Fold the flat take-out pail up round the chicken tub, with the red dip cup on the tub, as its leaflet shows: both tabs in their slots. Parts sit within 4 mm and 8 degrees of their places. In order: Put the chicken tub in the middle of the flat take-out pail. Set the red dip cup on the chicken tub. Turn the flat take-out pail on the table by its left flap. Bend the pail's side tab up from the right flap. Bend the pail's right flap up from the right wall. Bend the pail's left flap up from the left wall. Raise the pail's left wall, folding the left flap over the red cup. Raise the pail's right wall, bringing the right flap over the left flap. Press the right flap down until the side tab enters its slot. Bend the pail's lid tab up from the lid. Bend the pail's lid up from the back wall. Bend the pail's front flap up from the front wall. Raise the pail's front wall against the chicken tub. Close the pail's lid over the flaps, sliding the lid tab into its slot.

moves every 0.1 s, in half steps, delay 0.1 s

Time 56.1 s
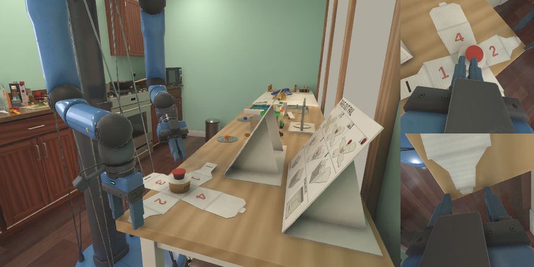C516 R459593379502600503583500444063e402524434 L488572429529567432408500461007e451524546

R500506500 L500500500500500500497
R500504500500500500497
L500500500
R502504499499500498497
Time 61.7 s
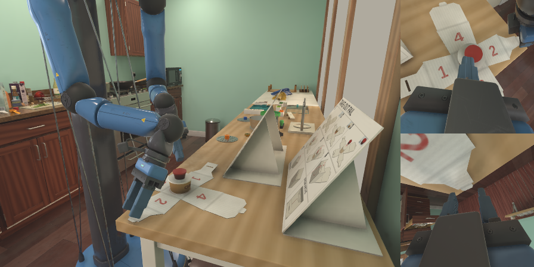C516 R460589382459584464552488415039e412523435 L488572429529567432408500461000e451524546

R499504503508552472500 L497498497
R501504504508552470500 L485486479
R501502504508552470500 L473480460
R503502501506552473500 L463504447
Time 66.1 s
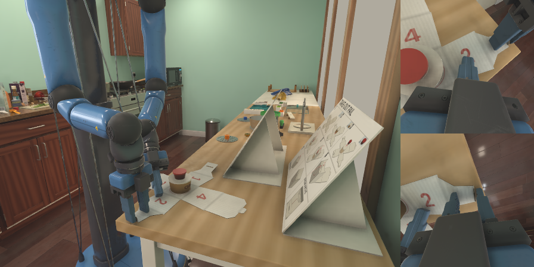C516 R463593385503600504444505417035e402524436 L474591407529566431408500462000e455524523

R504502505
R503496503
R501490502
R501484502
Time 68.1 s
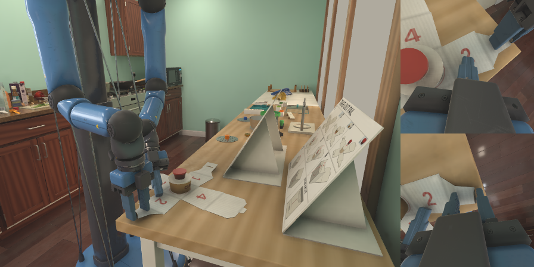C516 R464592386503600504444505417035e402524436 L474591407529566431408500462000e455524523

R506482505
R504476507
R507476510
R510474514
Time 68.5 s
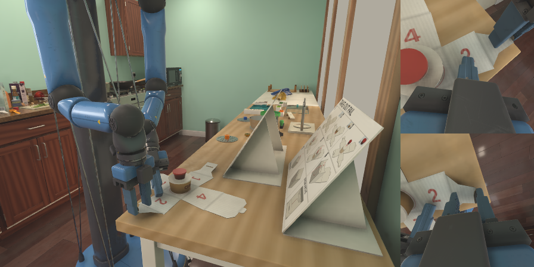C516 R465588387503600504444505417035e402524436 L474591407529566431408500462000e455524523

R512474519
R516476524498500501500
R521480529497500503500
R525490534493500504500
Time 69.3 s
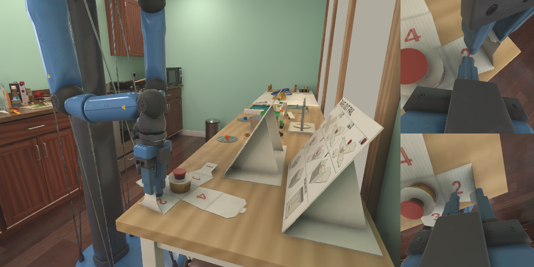C516 R473582399497600494444493417035e403524438 L474591407529566431408500462000e455524523

R500500500500500500500
R485496478508500493500
R470494457515500489500
R466504450515500489500
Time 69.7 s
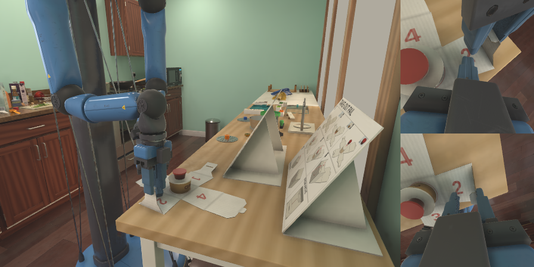C516 R472582397499600497444497417035e403524438 L474591407529566431408500462000e455524523

R469516453512500492500
R483514472
hold
hold
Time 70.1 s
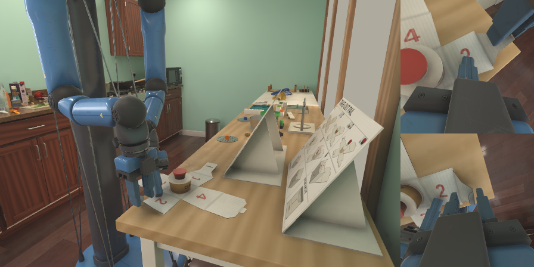C516 R466584389504600505444506417035e402524437 L473591407529566431408500462000e455524523

hold
L502472508503498501500
R498496501 L505436511503496501500
R498472501 L513414515503494503500
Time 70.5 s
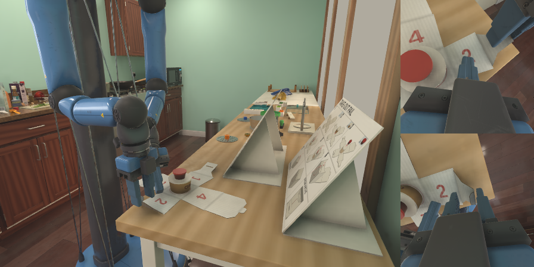C516 R466584389503600504444505417035e402525437 L474586408529567431408500461000e455525524

R504452507499498498492 L523416528504492505500
R521454533494490487500 L540434548505488509500
R538466563490480476486 L556458566508482512500
R548474581489474470500 L563480577509478514500
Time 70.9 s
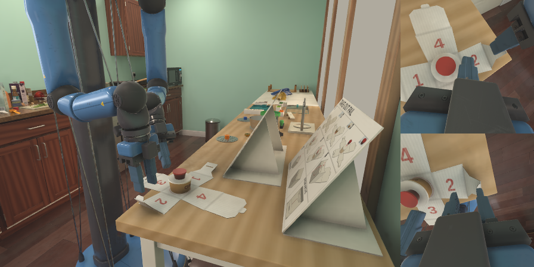C516 R469575394510599502449507414028e400525439 L481570416530571436412496454000e455525532

R551482585486474469493 L565494581509478514500
R551490585488474468500 L565500581510478514500
R551496585488474468494 L565502581510478514500
R551506583488474468500 L566504578510478514500
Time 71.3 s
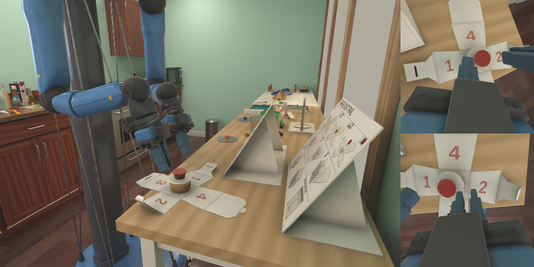C516 R481572413533594496469507405008e389525445 L495569434532578446421490439000e453524541

R549516583488474468500 L567506580510476514500
R546530580489476470500 L567508580509476514500
R544544574491476471493 L562514579509478514500
R532564557494482479500 L557534570510480512500
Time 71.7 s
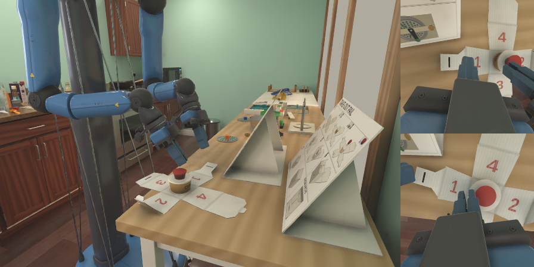C516 R491577431554584496489503401000e381524444 L510570452530585457434486426000e448524543

R520574538496488487500 L550556560507482510500
R512548517498494492500 L536578543506488506500
R503518503 L523584528506492505500
L510554514
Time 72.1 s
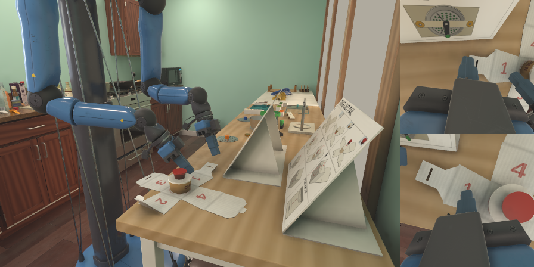C516 R496588438562579498496500400000e381524442 L519584463528589465443486419000e446524541

L502516506500498500500
hold
L498500501
L499502498
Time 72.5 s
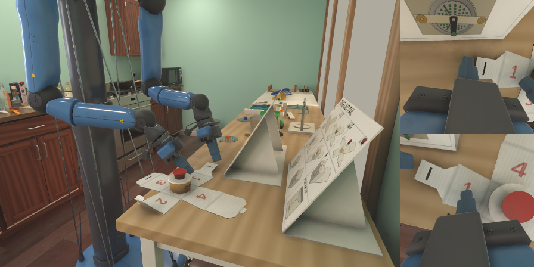C516 R495588438562579498497500400000e381524442 L520588465528590465445486418000e446524540

R502510499 L498512494
R504518499 L496520489
R502516499 L496514487502500499500
R500512500 L493502490
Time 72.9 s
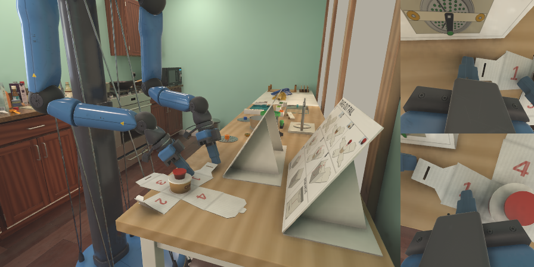C516 R496591438562579498497500400000e382524442 L519591463528590466445486418000e447524539

R500506500 L492494494498500501500
L495490497
L497488497499500503500
L496486493497500503500
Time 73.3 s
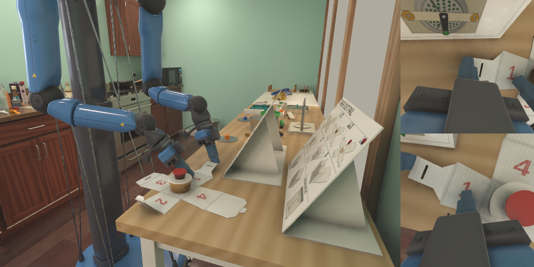C516 R496591438562578498497500400000e382524442 L518590462529589465445486418000e448524539

L492476488495500504500
L488466483494500506500
L485464478492500507500
L481468472490500507500
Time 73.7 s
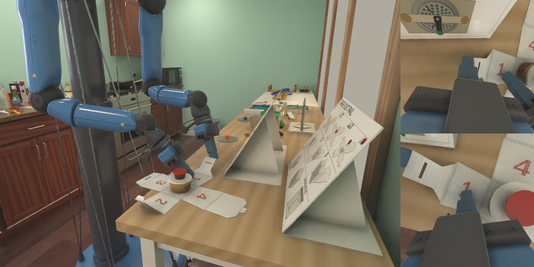C516 R496592438562578498496500400000e382524442 L516584459525589462446481418000e448524540

L480474469490502507500
L479480465490502507500
L476486461486500509500
L473492460481500512500
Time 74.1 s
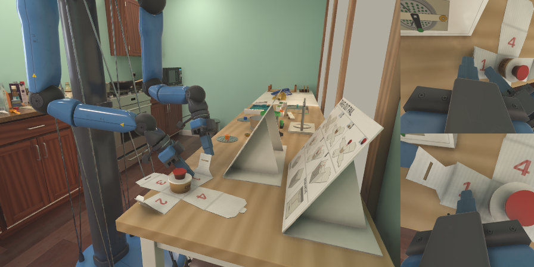C516 R496592438562578498496500400000e382524442 L511578452520587455446471421000e448524539

L474500462478500515500
L476504463478500515500
L487504479
L499500496
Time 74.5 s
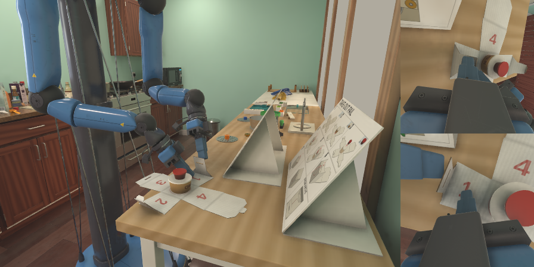C516 R496592438562578498496500400000e382524442 L506578444512581442450454426000e449524539

L511496515509500495500
L522494531517500488500
L526498538521500485500
R498500501 L527506540521500485500
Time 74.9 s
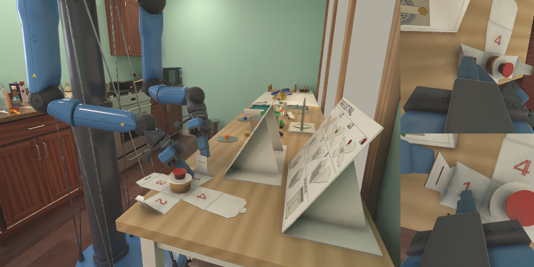C516 R496591438562578498496500400000e382524442 L509578448516584449448463423000e449524539

R491480499 L529514539517500488500
R484452496501502502500 L526518538514500490500
R480432481501506504500 L517512528516498485500
R477424461500512506500 L512502517518498478500
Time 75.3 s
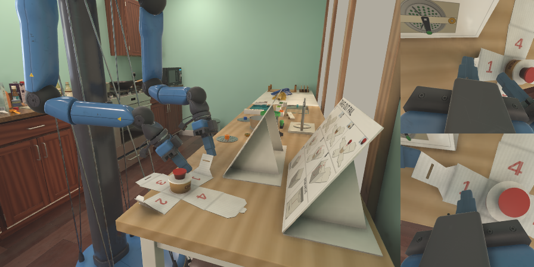C516 R493584437561579497495500400000e380524443 L515581456525588460445479419000e448524540

R475430445500518508500 L509498510517498474500
R473444433503522510500 L509498510518498476500
R469476422504526511500 L506498506510500484500
R466510416502528512500 L503500501503500495500
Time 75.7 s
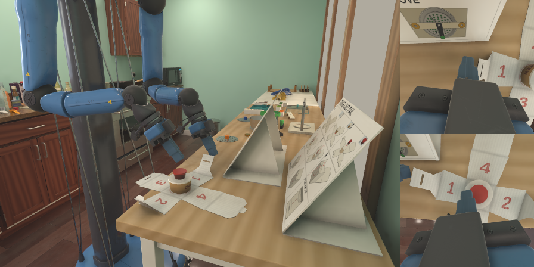C516 R487571424555583491481501402000e377523445 L517580459541587472444499417000e448524542

R468540424501526510500
R474564435501522510500
R477576444500518508500
R480576456500516506500
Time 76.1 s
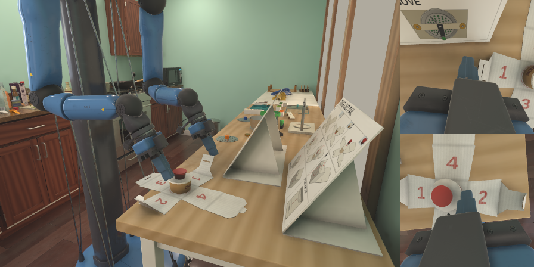C516 R481581408546587483464501407000e379523448 L517581459542587472444500417000e448524542

R489550476
R496516493
L500498500
hold
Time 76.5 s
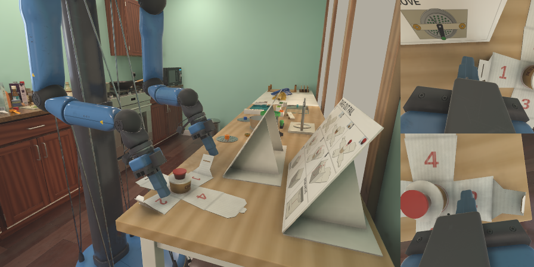C516 R479590404543588481459500409000e382524448 L517581459541587472444500417000e448524542

R500500500
hold
R502504499 L500512500
R501510497 L502532499
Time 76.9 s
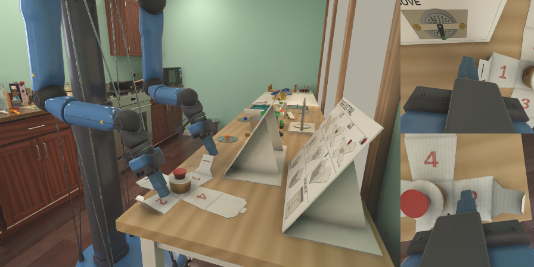C516 R479590404543588480459500409000e382524448 L517581459541587472444500417000e448524542

R501512497501500502500 L501544497
R502512499 L501546497
R501510502 L496534493496500501500
L486514481491500505500
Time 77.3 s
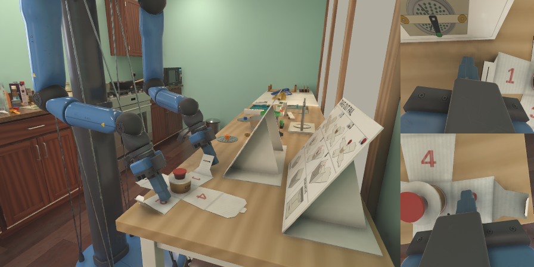C516 R479592403542588481459500409000e383524448 L517590458541587472444500417000e449524540

L479500471485500511500
L477494465481500514500
L477494467479500515500
L479496467481502512500
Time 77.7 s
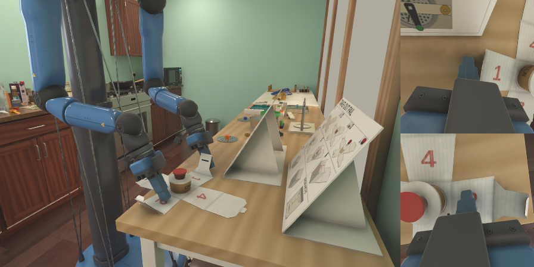C516 R479592403543588480459500409000e383524447 L512590452534586461445485418000e450524540

L484494474485502511500
L488488483488500508500
L492478488491500505500
L490466486499500503500
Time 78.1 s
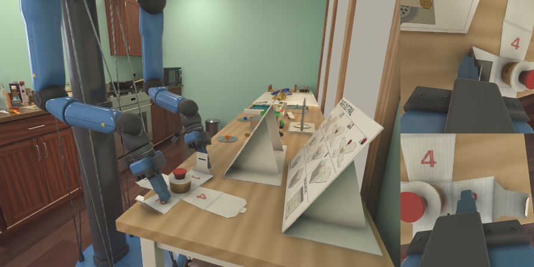C516 R479592403542588480459500409000e383524447 L509588447528583452446472420000e449524540

L488460483502500499500
L487460479503500497500
L484464476505500496500
L483466472
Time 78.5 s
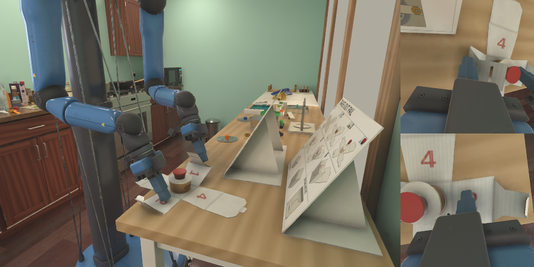C516 R479592403542588480459499409000e383524447 L506579443529584453446474420000e450524540

L480470469502500499500
L479474467502500499500
L479478465
L478478463
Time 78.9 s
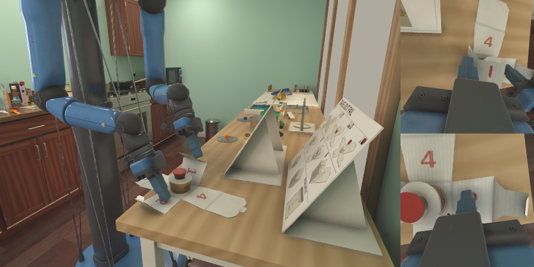C516 R479592403543588480459500409000e383524447 L502573436530584455446476419000e453525537

L476480463
L476482463
L480490469
L487502479
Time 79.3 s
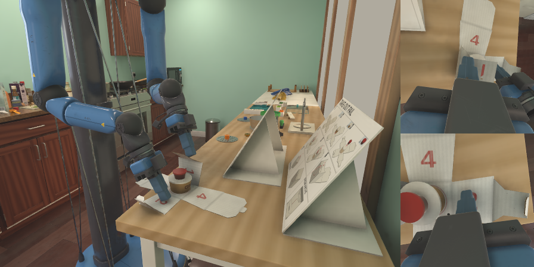C516 R479592403543588480459500409000e383524447 L496569428530584455446476419000e455525531

L493512490
L496516493
L496512495
hold
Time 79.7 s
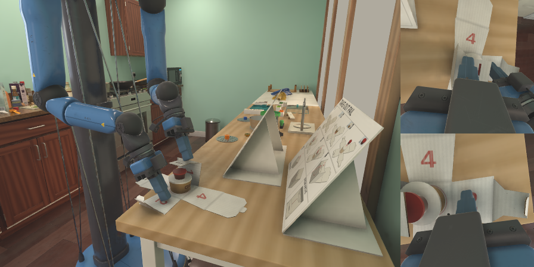C516 R479592403543588480459500409000e383524447 L495571426530584455446476419000e456525529

L500502500
hold
hold
hold
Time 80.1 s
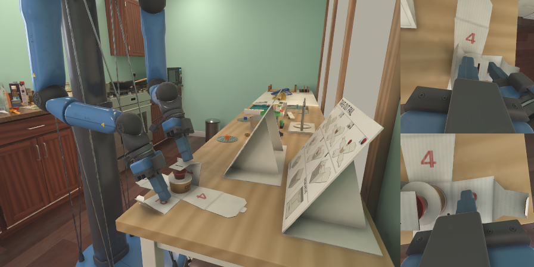C516 R479592403543588480459500409000e383524447 L494572425530584455446476419000e456525529

R492480502 L503500503
R485456500 L504500507500498500500
R481440479499504498500 L504500505
R473436454499510498500
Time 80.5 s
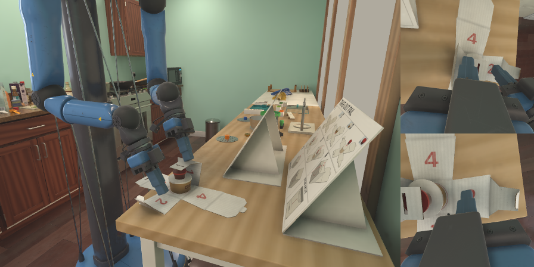C516 R477586403542588480458500409000e381524449 L495572426530584455446476419000e456525530

R466442437499512498500
R463456428499512498500 L500500500
R461482422497514499500
R462510426497514499500
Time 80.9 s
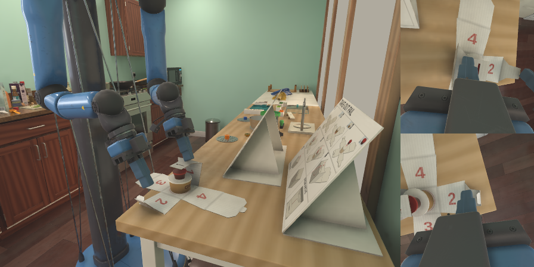C516 R469574388542588476450501413000e382523452 L495572426530584455447476419000e456525530

R473546448497510499500
R485572473
R498572494
R504556507
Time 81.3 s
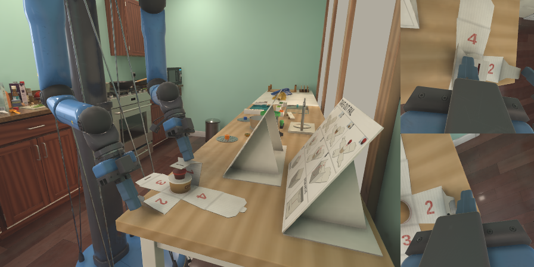C516 R464585379541587473445500416000e385524452 L495572426530584455447476419000e456525530

R504530507
R501508504
hold
hold
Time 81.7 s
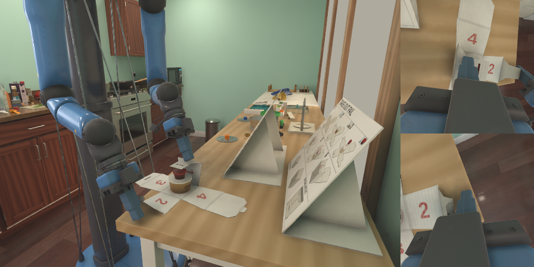C516 R465591380541587473445500416000e386524451 L495572426530584455447476419000e456525530

R504498513505500494500
R510496524512500490500
R513496527517500488500
R517496528521500487500
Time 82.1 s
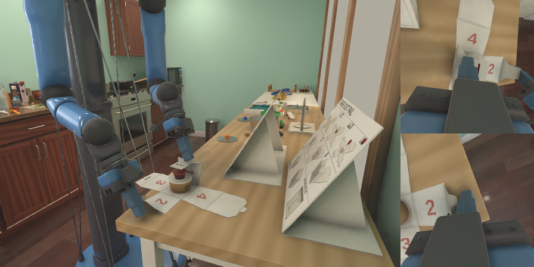C516 R467591383546586478445507417000e385524452 L495572426530584455447476419000e456525530

R519496528521500487500
R518494526519500486500
R513490521515500489500
R509484516510500493500
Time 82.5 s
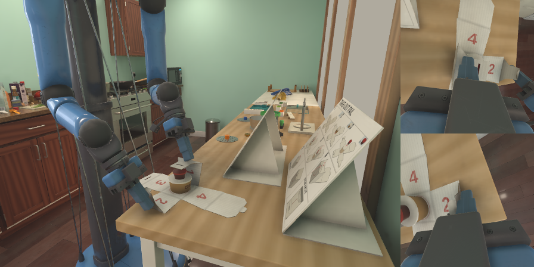C516 R470589389554584491447525419000e386524452 L495572426530584455447476419000e456525530

R508472512505500496500
R509462514
R512460517
R513462521
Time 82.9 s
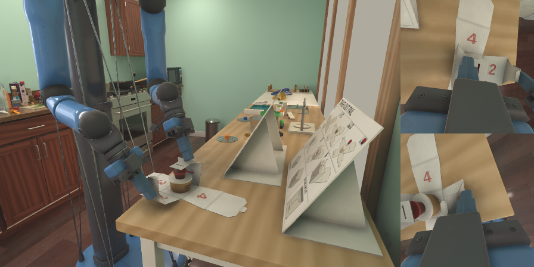C516 R472583392556583493447529420000e385524453 L495572426530584455447476419000e456525530

R516466524502500499500
R519470528504500499500
R520472530507500496500
R520474531508498493500
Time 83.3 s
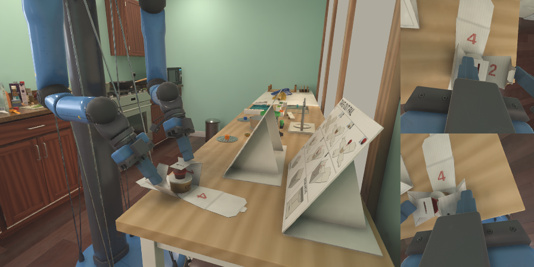C516 R476575398556582495447531421000e382523453 L495572426530584455447476419000e456525530

R523476533506498494500
R523476535503500497500
R523480535
R520482531
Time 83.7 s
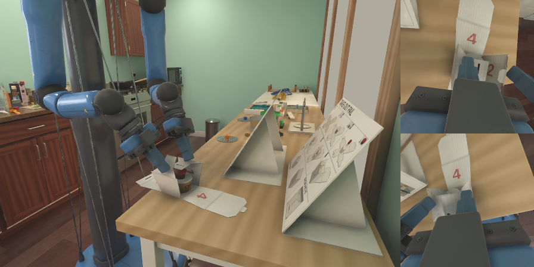C516 R481570406559581498449535422000e381523452 L495572426530584455447476419000e456525530

R512490519
hold
hold
hold
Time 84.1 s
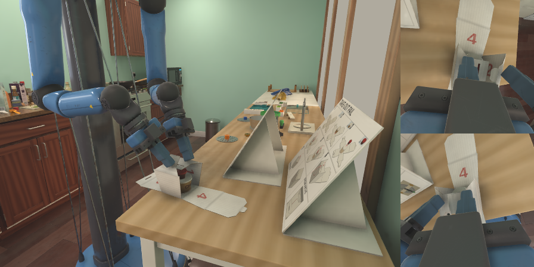C516 R483568409559581498449536422000e380523451 L495572427530584455447476419000e456525530

R506502506 L501500502
R510504512
R510506514500502500500 L503500501
R508506512
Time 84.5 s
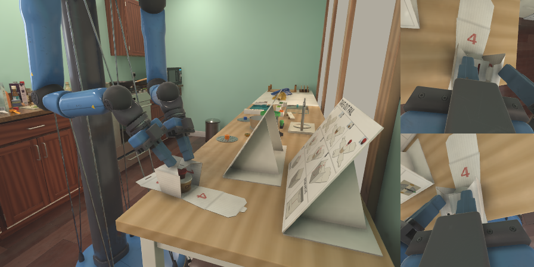C516 R484569411559581498449536422000e380523451 L495572427530584455446476419000e456525530

R505504509
L500500500
hold
hold
